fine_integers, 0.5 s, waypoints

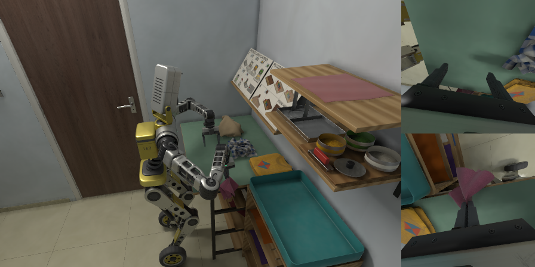R 375 -198 863, 15 0 -99, -99 0 -15, 3. L 346 103 903, 0 -34 -94, 100 0 0, 90. Base. Camera 93 -1208 1826, 11 84 -53, 99 -16 -5
37463,-19802,86267,-21441,21466,-1615,338,34616,10283,90267,20357,20265,-3555,8997,0,0,0

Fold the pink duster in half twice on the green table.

35054,-17301,84378,-20964,21015,-2337,0,34610,10216,90269,20357,20266,-3554,8996,-1,-1,-5
